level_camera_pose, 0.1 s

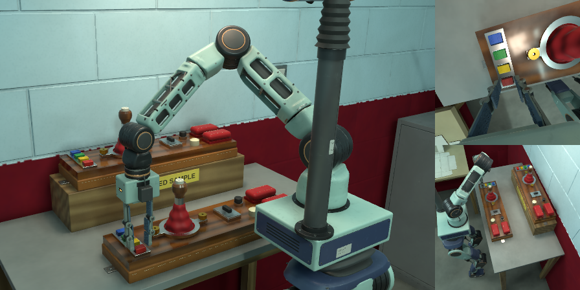R -188 651 1148, 0 100 0, 81 0 58, 38. Base. Camera 751, 1 32 95, 100 -3 0
R453663537500600500581500558038 B500500500

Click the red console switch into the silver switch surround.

R453655536500600500581500558044
